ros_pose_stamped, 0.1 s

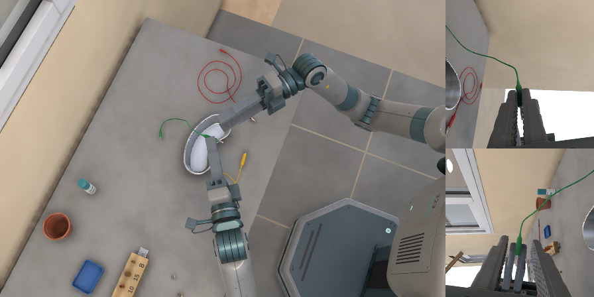R 624 -108 1063, 59 80 -10, -18 1 -98, 36. L 632 -44 1061, 54 -84 -10, 18 0 98, 8. Camera 481 262 2119, 11 -27 -96, -93 -38 0
right_pose: {position: {x: 0.6238, y: -0.1075, z: 1.0632}, orientation: {x: -0.686, y: 0.284, z: -0.164, w: 0.650}}
right_gripper: {position: 0.0360}
left_pose: {position: {x: 0.6318, y: -0.0442, z: 1.0614}, orientation: {x: 0.693, y: 0.262, z: 0.140, w: 0.657}}
left_gripper: {position: 0.0083}

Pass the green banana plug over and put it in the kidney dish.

right_pose: {position: {x: 0.6263, y: -0.1048, z: 1.0627}, orientation: {x: -0.686, y: 0.284, z: -0.163, w: 0.650}}
left_pose: {position: {x: 0.6317, y: -0.0440, z: 1.0614}, orientation: {x: 0.693, y: 0.262, z: 0.140, w: 0.657}}
left_gripper: {position: 0.0000}
